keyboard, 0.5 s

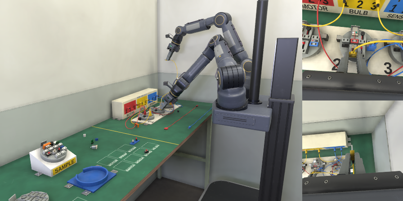R 129 134 1841, -40 89 23, 49 0 87, 10. L 72 433 1542, -55 77 32, 49 -1 87, 18. Base. Camera 483, 0 24 97, 100 1 0

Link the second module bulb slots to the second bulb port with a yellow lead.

R> d1 x9 L> z15
